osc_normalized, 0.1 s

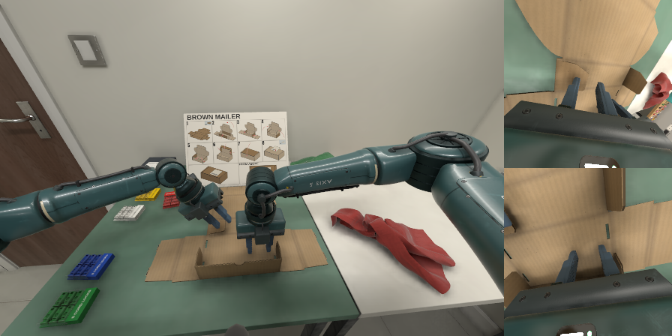R 388 -46 15, 1 0 -100, 3 -100 0, 39. L 468 56 33, 2 -50 -87, 3 -87 50, 31. Base. Camera 117 -7 430, 85 -6 -52, -8 -100 0

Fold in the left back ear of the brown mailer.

[0.000, 0.000, 0.000, 0.000, 0.000, 0.000, 0.27, 0.003, -0.007, -0.014, 0.000, 0.000, 0.000, 0.45, 0.000, 0.000, 0.000]
